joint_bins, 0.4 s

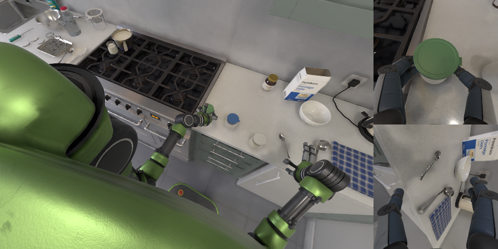R joints 14 -7 122 3 -106 -13, 516 -301 117, 76 0 -65, 65 0 76, 126, tips 0 -75 146, 12 74 147, -12 74 147. L joints 2 -11 102 49 -48 57, 575 185 38, 78 11 -61, 14 -99 0, 53, tips 0 35 145, 12 -35 146, -12 -36 146. Torso joints 734. Camera 87 33 824, 40 24 -89, 52 -86 0

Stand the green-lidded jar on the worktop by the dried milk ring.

128 128 128 128 128 128 255 128 128 128 128 128 128 128 128 128 121 132 141 113 119 150 76 128 128 128 128 128 128 128 128 128 128
